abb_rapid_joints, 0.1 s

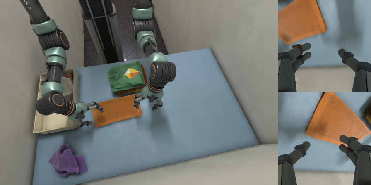R joints 18 -6 80 17 -94 -125, 533 -110 93, 6 37 -93, -63 73 26, 65, tips 0 -42 146, 12 41 147, -12 41 147. L joints 20 -5 91 9 -100 -108, 556 153 157, 17 -24 -96, 39 91 -16, 61, tips 0 39 146, 12 -38 147, -12 -38 147. Torso joints 800. Base. Camera 736 81 760, -39 8 -92, 21 98 0
T_ROB_R: MoveAbsJ [18.5,-5.7,79.7,16.5,-93.8,-125.0], vmax, fine, tool0;
T_ROB_R: g_MoveTo 65.5;
T_ROB_R: Set_thumb [0.0,-41.8,145.7];
T_ROB_R: Set_index [11.5,40.7,146.8];
T_ROB_R: Set_middle [-11.5,40.8,146.9];
T_ROB_L: MoveAbsJ [19.8,-4.8,90.8,9.2,-100.1,-108.2], vmax, fine, tool0;
T_ROB_L: g_MoveTo 60.6;
T_ROB_L: Set_thumb [0.0,39.4,145.9];
T_ROB_L: Set_index [11.5,-38.4,146.7];
T_ROB_L: Set_middle [-11.5,-38.3,146.9];
Set_torso [800.4];
Set_base [0.0,0.0,0.0];

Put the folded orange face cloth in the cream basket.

T_ROB_R: MoveAbsJ [19.7,-3.5,78.1,18.5,-93.2,-124.0], vmax, fine, tool0;
T_ROB_R: g_MoveTo 65.2;
T_ROB_R: Set_thumb [0.0,-41.8,145.8];
T_ROB_R: Set_index [11.5,40.8,147.2];
T_ROB_R: Set_middle [-11.5,40.7,147.0];
T_ROB_L: g_MoveTo 60.8;
T_ROB_L: Set_thumb [0.0,39.6,145.9];
T_ROB_L: Set_index [11.5,-38.3,146.7];
T_ROB_L: Set_middle [-11.5,-38.8,147.0];
Set_base [-8.9,1.1,1.1];
